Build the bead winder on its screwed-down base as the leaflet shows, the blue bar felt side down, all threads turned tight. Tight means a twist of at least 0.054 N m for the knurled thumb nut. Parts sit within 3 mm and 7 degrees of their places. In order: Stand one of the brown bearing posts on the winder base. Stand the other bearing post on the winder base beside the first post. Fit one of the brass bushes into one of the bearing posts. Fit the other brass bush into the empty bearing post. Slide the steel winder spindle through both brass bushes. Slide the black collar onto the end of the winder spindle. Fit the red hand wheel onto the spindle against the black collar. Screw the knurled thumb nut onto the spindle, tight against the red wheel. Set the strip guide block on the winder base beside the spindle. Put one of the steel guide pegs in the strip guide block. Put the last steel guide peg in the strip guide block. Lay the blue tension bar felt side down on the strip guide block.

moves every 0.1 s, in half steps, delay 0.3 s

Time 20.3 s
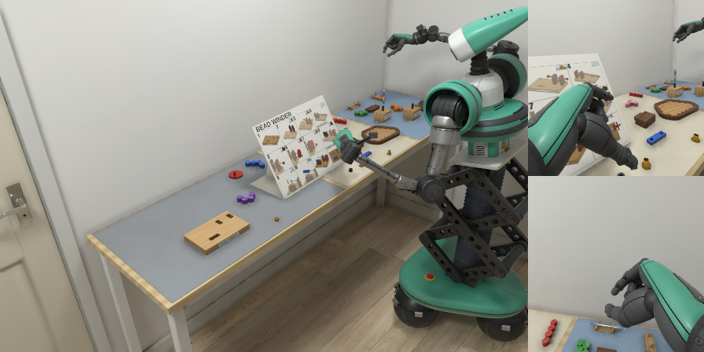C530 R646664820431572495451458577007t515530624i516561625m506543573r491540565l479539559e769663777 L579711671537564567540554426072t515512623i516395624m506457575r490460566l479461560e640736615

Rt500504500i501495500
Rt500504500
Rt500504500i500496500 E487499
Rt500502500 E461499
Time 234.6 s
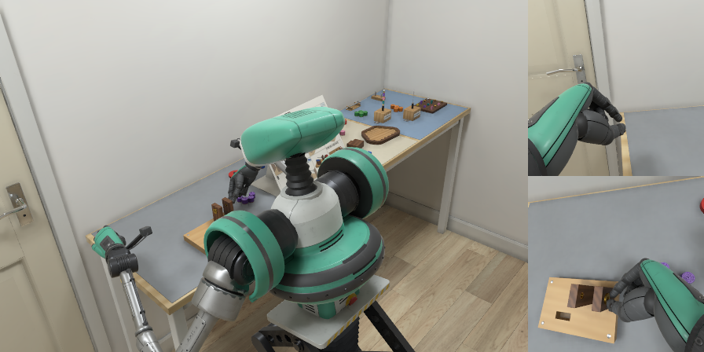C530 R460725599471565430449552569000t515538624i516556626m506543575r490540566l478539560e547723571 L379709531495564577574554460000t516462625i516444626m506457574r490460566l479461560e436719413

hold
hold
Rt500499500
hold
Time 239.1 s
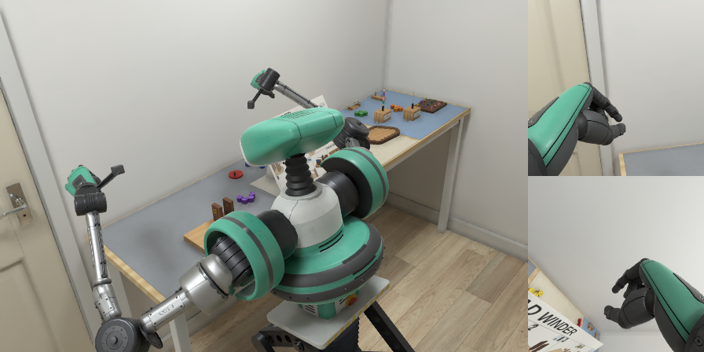C530 R499656676540568561434475571013t515527625i515566626m506544575r490540566l478539560e563668597 L373661535502561579570556455000t516462625i516444626m506457574r490460566l479461560e413698423

B503479500
B505472500
B505466500
B506461500
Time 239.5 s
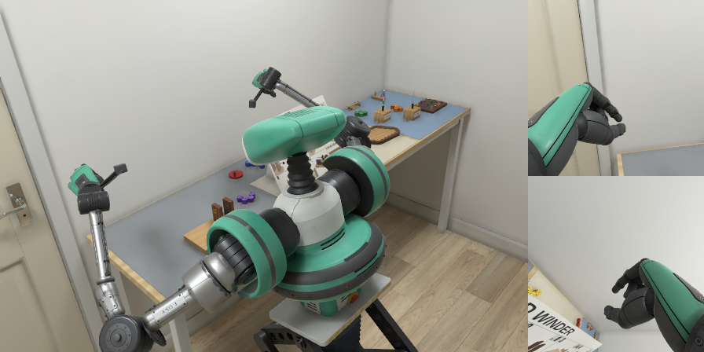C530 R501656679540568562434475571013t515527625i515566626m506544575r490540566l478539560e565668599 L375661538502561579570556455000t516462625i516444626m506457574r490460566l479461560e415698426

B507456500
L502498501 B508451499
B508446499
B509442500
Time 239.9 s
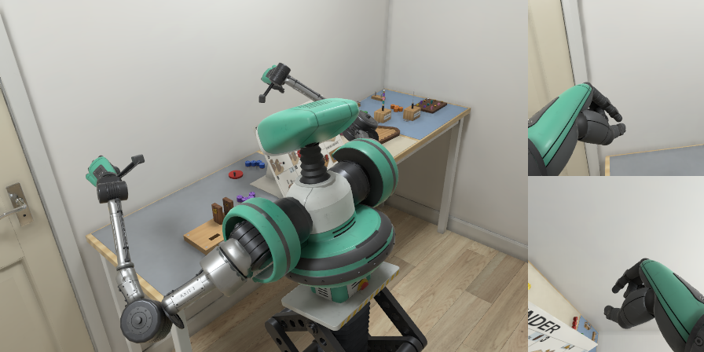C530 R511656691540568561434475571013t515527625i515566626m506544575r490540566l478539560e573668610 L385661550502561579570556455000t516462625i516444626m506457574r490460566l479461560e423698436

B510437500
B510434500
B511431499
B511429500
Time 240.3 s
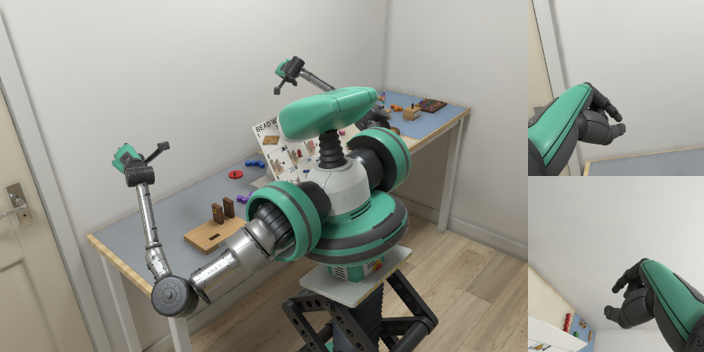C530 R525656709540568561434475571013t515527625i515566626m506544575r490540566l478539560e587668628 L399661568502561579570556455000t516462625i516444626m506457574r490460566l479461560e436698454

B512426500
B512425500
B512424499
B512424499
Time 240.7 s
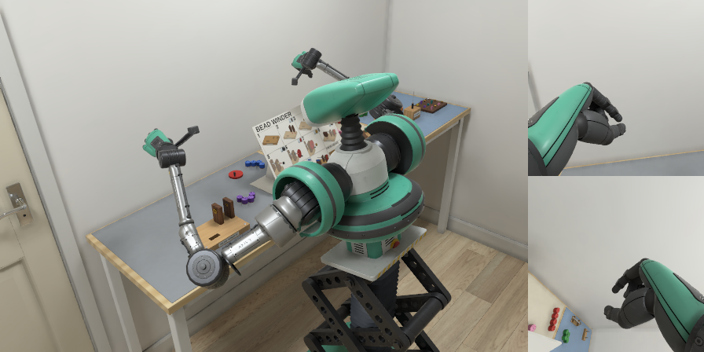C530 R543656732540568561434475571013t515527625i515566626m506544575r490540566l478539560e604668650 L416661592502561579570556455000t516462625i516444626m506457574r490460566l479461560e453698477

B512423500
B512424500
B511425500
B511427499
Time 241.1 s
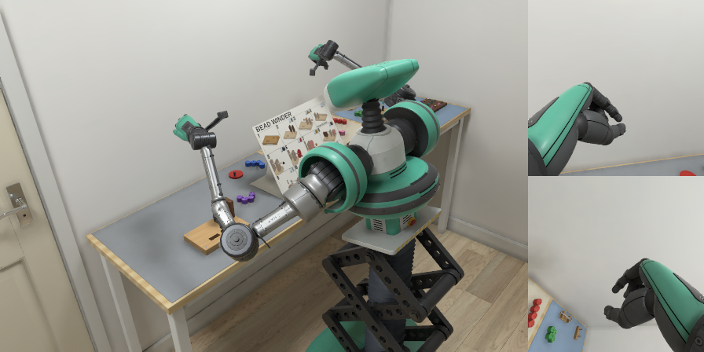C530 R563656758540568561434475571013t515527625i515566626m506544575r490540566l478539560e624668675 L436661618502561579570556455000t516462625i516444626m506457574r490460566l479461560e473698502

B511429499
B511431499
B510434500
B510438500
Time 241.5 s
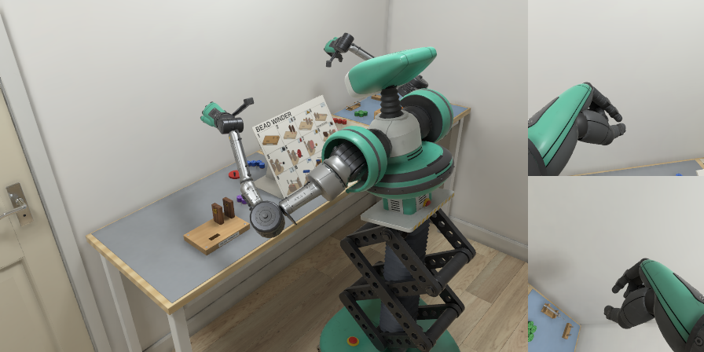C530 R582656783540568561435475571013t515527625i515566626m506544575r490540566l478539560e643668700 L455661643502561579570556455000t516462625i516444626m506457574r490460566l479461560e492698527

B509443500
B508447500
B507452500
B507457500
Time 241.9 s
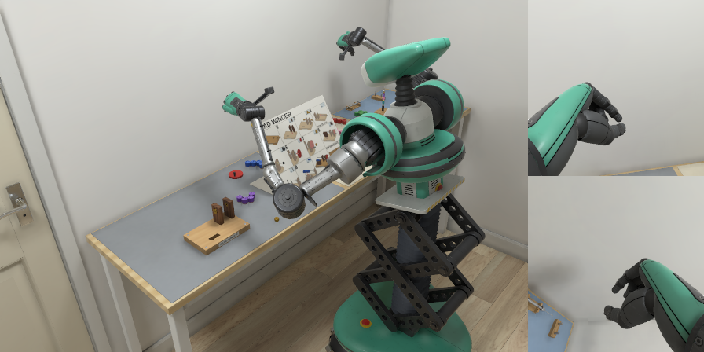C530 R599656804540568561435475571013t515527625i515566626m506544575r490540566l478539560e660668722 L472661664502561579570556455000t516462625i516444626m506457574r490460566l479461560e509698549

B506462499
B505467500
B504474500
B504480500
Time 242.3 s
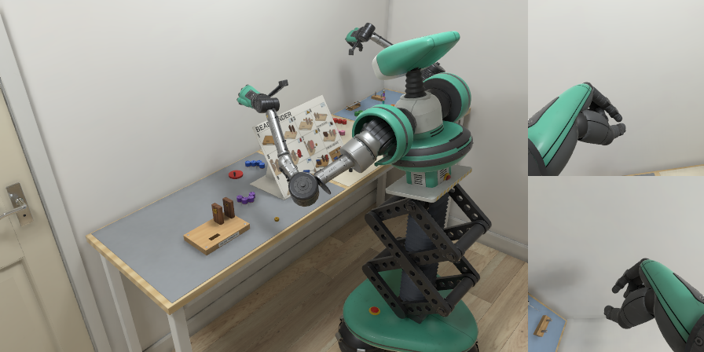C530 R611656820540568561435475571013t515527625i515566626m506544575r490540566l478539560e673668739 L484661680502561579570556455000t516462625i516444626m506457574r490460566l479461560e521698566

B502486499
B501492500
hold
hold
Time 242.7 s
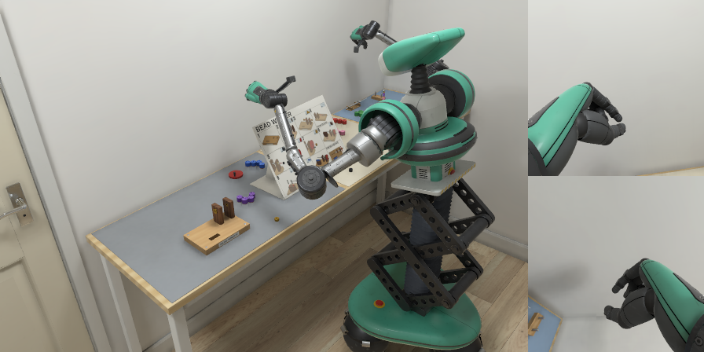C530 R618656828540568561435475571013t515527625i515566626m506544575r490540566l478539560e680668748 L491661688502561579570556455000t516462625i516444626m506457574r490460566l479461560e528698575

hold
hold
hold
hold
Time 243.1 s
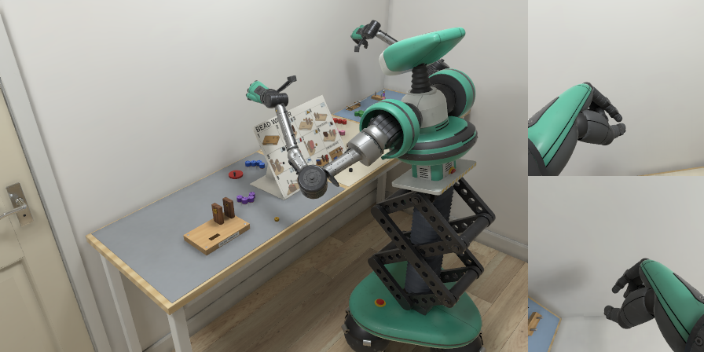C530 R618656829540568561435475571013t515527625i515566626m506544575r490540566l478539560e682668749 L491661689502561579570556455000t516462625i516444626m506457574r490460566l479461560e530698576

hold
hold
R495530503
R491564508
R488592511
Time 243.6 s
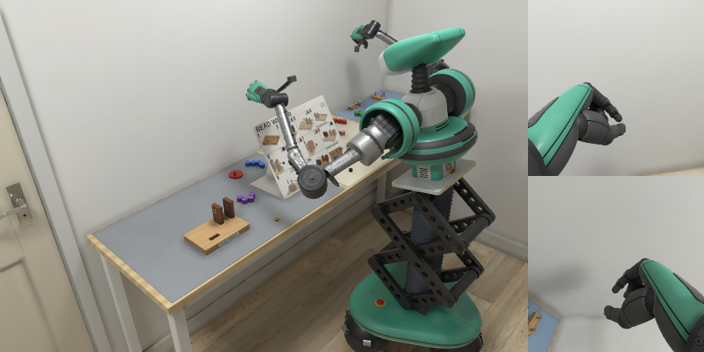C530 R618656829540568561435475571013t515527625i515566626m506544575r490540566l478539560e681668749 L491661689502561579570556455000t516462625i516444626m506457574r490460566l479461560e530698576

R485600512
R484606511
R484606511
R484606511e501528496
